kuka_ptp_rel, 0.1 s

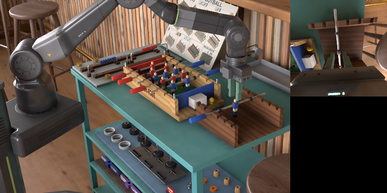R joints 51 66 40 0 74 -31, 453 -593 114, 0 0 -100, -34 -94 0, 26. Torso joints 423. Base. Camera -849 -1341 897, 66 59 -46, 64 -77 -7

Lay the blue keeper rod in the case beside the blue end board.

PTP_REL {A1 0.02, A2 0.61, A3 0.30, A4 0.00, A5 -0.92, A6 -0.02}
